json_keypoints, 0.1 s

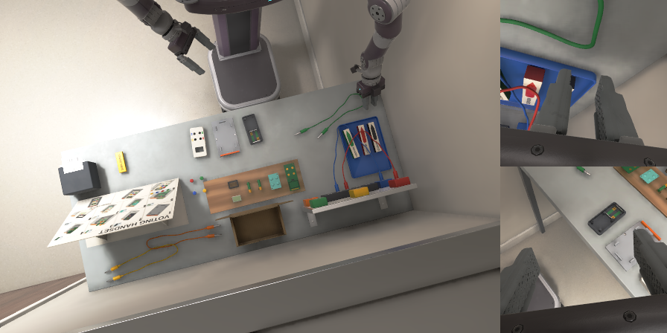R 264 -193 288, 53 57 -63, 82 -52 23, 94. L 508 405 54, 57 11 -82, -19 98 0, 26. Base. Camera 746 -168 1396, -8 3 -100, 24 97 1
{"right": {"points": [200.5, -261.6, 363.7, 217.3, -163.9, 275.2, 311.2, -223.0, 301.2]}, "left": {"points": [439.8, 391.7, 151.6, 503.4, 427.9, 53.7, 512.2, 382.3, 53.6]}, "base": [0.0, 0.0, 0.000]}

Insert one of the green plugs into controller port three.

{"right": {"points": [200.0, -261.8, 363.7, 216.8, -164.1, 275.3, 310.8, -223.2, 301.3]}, "left": {"points": [439.6, 391.5, 189.8, 503.1, 427.4, 91.7, 511.9, 381.8, 91.7]}, "base": [0.2, -0.1, 0.000]}
